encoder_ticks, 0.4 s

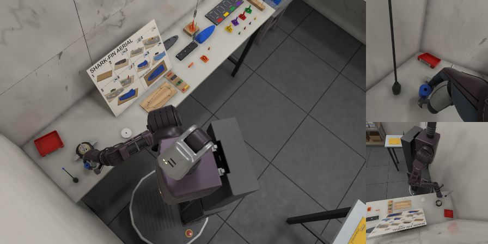R joints -18 19 -13 114 -21 -61 93, 384 -204 54, 37 26 -89, 56 -83 0, 9, tips 13 24 104, 13 53 105, 5 38 53, -8 35 47, -18 35 43. Torso joints 808. Base. Camera 206 175 1389, -20 -34 -92, -96 25 12
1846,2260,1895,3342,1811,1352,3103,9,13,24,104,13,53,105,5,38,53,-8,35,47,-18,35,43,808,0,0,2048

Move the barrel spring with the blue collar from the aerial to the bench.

1848,2245,1889,3284,1778,1394,3142,0,13,30,102,14,47,103,5,38,53,-8,35,47,-18,35,43,807,0,0,2048
